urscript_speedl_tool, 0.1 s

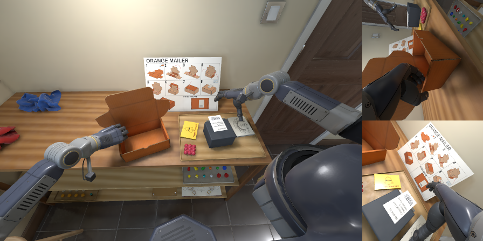R 216 465 471, -1 100 0, -56 0 83, 96, tips 15 -31 112, 21 124 112, 4 122 114, -13 124 110, -29 120 90. L -291 535 369, -26 70 66, -92 2 -38, 27, tips 12 -27 124, 21 -71 125, 4 -69 126, -12 -70 122, -27 -70 110. Base. Head -21 49. Camera 1413, 0 75 66, 100 0 0

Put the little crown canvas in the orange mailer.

speedl(in_tool([-0.230, -0.078, 0.044, 0.02, 0.02, 0.99]), a=5) # right
rq_move(0) # right
set_thumb([-0.002, -0.004, -0.012]) # right
set_index([0.000, 0.000, 0.000]) # right
set_middle([0.000, 0.000, 0.000]) # right
set_ring([0.000, 0.000, 0.000]) # right
set_little([0.000, 0.000, 0.000]) # right
speedl(in_tool([-0.071, 0.058, -0.080, -0.06, 0.28, -0.64]), a=5) # left
rq_move(170) # left
set_thumb([0.000, 0.000, 0.000]) # left
set_index([0.000, 0.000, 0.000]) # left
set_middle([0.000, 0.000, 0.000]) # left
set_ring([0.000, 0.000, 0.000]) # left
set_little([0.000, 0.000, 0.000]) # left
set_base([0.000, 0.000, 0.00])
set_head([0.00, 0.00])
